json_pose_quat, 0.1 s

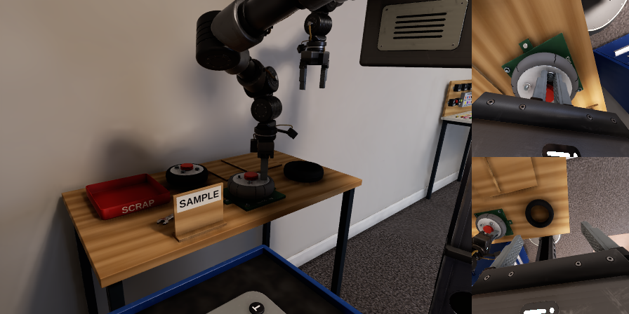R 440 -300 1170, 0 0 -100, -19 -98 0, 110. L 428 23 914, 0 0 -100, -58 81 0, 14. Base. Camera -58 769 1255, 60 -74 -30, -78 -63 1
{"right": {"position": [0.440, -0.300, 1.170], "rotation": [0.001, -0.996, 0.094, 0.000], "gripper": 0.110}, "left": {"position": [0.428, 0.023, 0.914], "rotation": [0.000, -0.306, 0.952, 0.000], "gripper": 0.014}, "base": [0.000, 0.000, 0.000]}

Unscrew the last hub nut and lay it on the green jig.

{"left": {"position": [0.429, 0.022, 0.914], "rotation": [0.000, -0.492, 0.871, 0.000], "gripper": 0.000}}
